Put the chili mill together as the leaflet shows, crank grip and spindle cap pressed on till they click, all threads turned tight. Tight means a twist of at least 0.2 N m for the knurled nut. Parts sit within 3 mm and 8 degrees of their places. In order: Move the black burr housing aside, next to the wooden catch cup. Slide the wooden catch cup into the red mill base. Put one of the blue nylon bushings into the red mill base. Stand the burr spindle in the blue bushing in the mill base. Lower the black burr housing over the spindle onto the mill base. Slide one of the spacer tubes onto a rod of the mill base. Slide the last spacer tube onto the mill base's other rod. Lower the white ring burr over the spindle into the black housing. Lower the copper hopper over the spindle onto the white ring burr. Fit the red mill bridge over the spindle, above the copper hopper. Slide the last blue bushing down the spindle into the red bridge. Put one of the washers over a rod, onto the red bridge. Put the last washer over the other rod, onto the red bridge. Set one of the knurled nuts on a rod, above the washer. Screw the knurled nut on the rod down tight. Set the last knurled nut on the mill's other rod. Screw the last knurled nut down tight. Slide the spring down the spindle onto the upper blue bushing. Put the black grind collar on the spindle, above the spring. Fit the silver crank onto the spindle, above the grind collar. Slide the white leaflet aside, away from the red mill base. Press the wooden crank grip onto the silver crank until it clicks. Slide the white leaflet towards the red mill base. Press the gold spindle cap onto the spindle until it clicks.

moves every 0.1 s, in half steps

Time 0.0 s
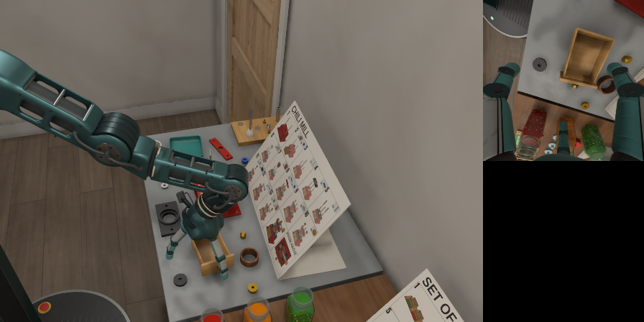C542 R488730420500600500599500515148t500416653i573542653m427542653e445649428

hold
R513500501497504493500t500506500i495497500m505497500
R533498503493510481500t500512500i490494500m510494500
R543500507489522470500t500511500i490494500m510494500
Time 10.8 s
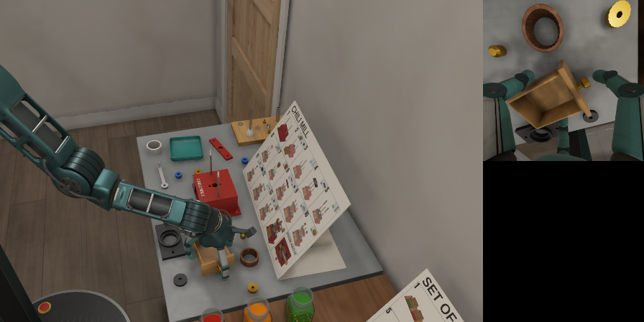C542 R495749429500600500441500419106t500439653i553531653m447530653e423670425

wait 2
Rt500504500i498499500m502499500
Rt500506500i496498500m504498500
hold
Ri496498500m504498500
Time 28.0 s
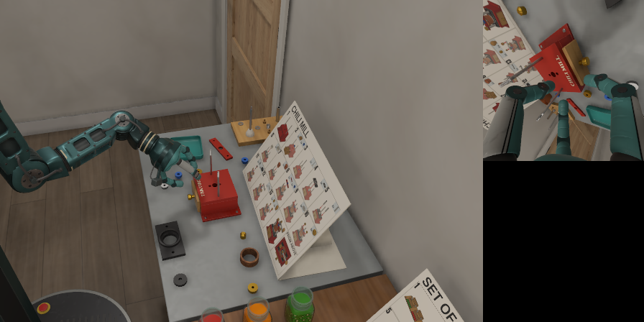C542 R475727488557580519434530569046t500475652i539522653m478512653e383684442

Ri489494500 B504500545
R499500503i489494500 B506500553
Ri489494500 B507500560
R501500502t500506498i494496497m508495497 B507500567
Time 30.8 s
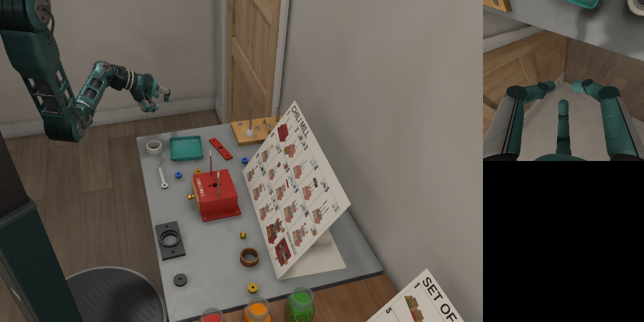C542 R444727578534580549406531516033t500475653i521512652m479512652e397684487

B547497435
B541498444
B532498457
B521499471
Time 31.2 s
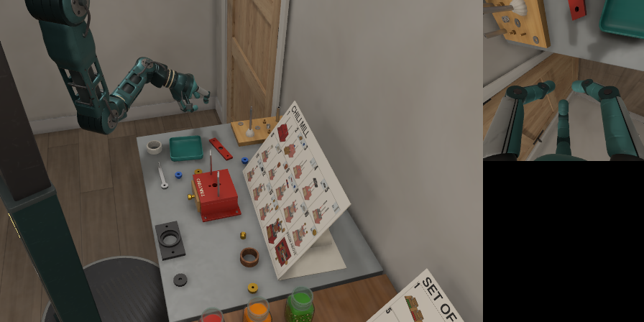C542 R476727578542580543410530532033t500475653i521512652m479512652e415684496

B509499488
R492496496
hold
R496498500500500500500
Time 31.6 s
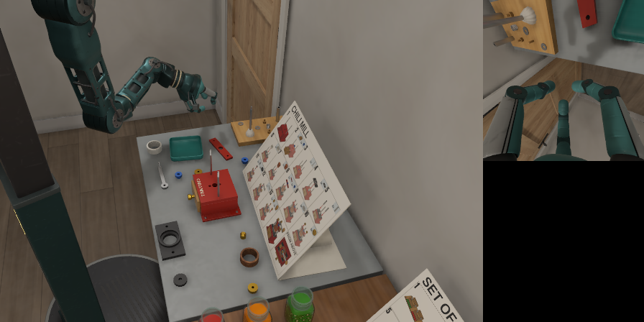C542 R479727577543580542411530534033t500475653i521512652m479512652e417684497

hold
hold
hold
hold
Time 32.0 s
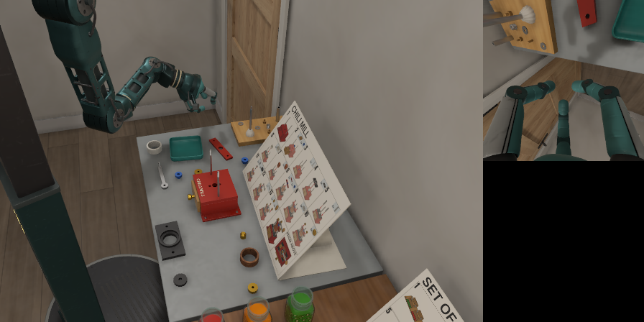C542 R480727577543580542411530534033t500475653i521512652m479512652e417684497

hold
R521496482489502506500 B500500500
R549498460480504514500
R573510438470506522500
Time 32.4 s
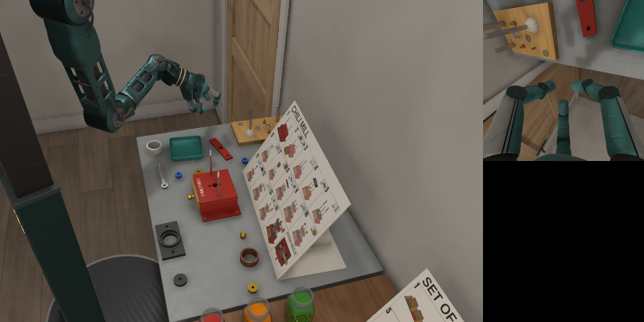C542 R484727573539585535410528533033t500475653i521512652m479512652e419684498

R584524422465506526500
R583528409466502530500
R579526402471500530500
R575524397474496529500
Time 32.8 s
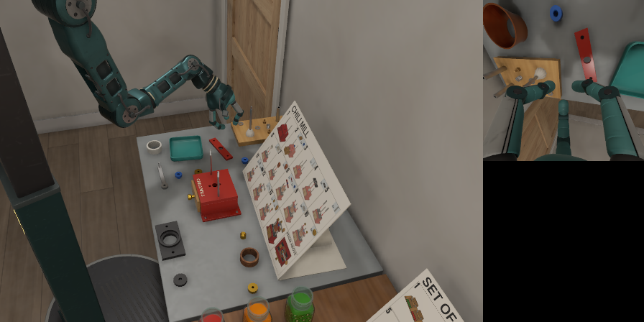C542 R501733554520597513406516529033t500475653i521512652m479512652e428682503

R570524397478494527500
R559530405483494523500
R545538421490496519500
R525544452493498511500
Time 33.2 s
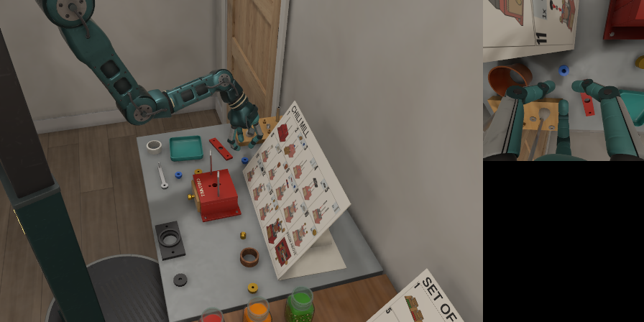C542 R514740534501600501403501524033t500475653i521512652m479512652e439679502

R508542480
R500528496
hold
hold
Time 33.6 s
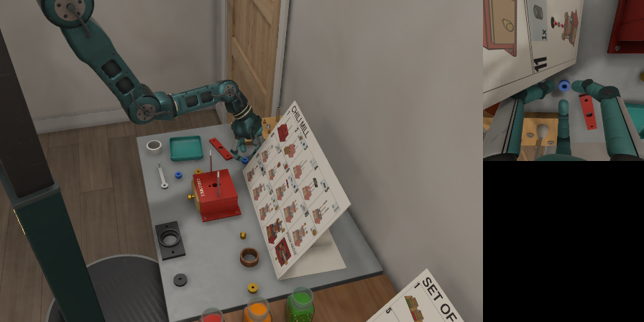C542 R515746531500600500403500524033t500475653i521512652m479512652e441679502

hold
hold
hold
hold
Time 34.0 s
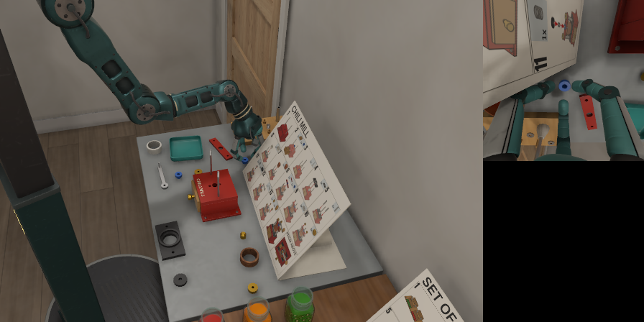C542 R515746531500600500403500524033t500475653i521512652m479512652e441679502

R497512499
R497524499
R499526498
R502522499
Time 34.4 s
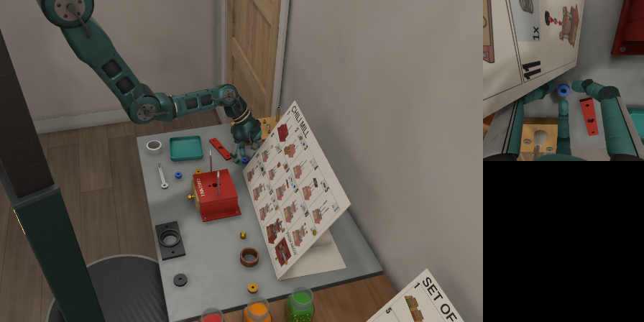C542 R515750531500600500403500524033t500475653i521512652m479512652e441679502

R502514499
R500504500
hold
hold
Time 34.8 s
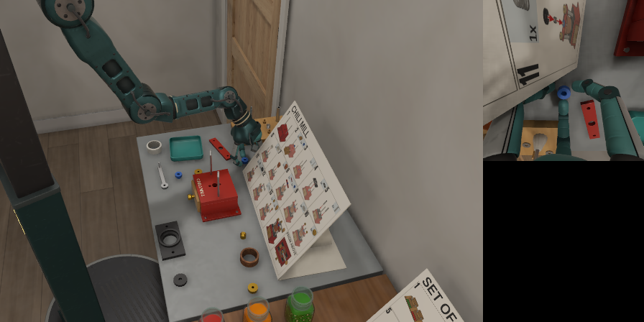C542 R515751531500600500403500524033t500475653i521512652m479512652e442678503

Rt500503500i498499500m502499500
Rt500505500i496498500m504498500
Rt500505500
Rt500505500i496498500m504498500
Rt500505500i496498500m504498500
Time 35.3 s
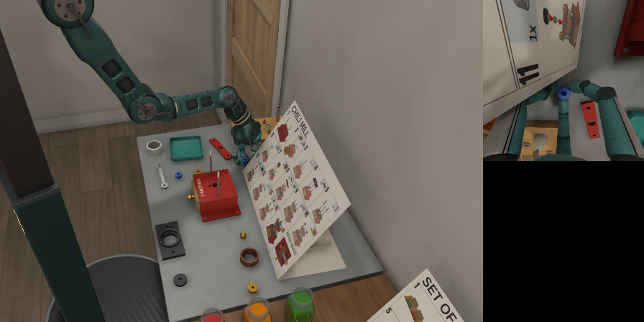C542 R515751531500600500403500524023t500481653i518510652m482510652e442678503

Rt500505500i496498500m504498500
Ri496498500m504498500
Rt500504498i496498498m504498498
Rt500508495i490494494m510494494
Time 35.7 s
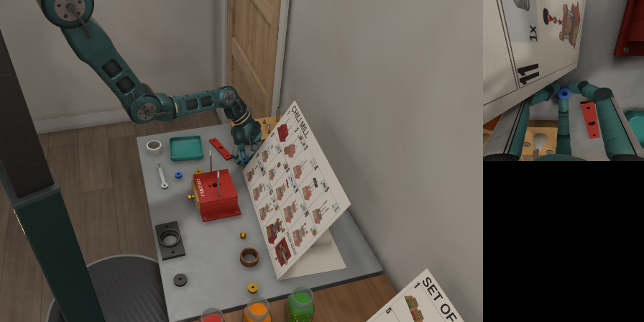C542 R515751531500600500403500524018t500484653i516509653m485509653e442678503

Rt500513493i484491490m516491490
R501498502i484491491
R497480510501500502500i484491491
R494458517501502504500
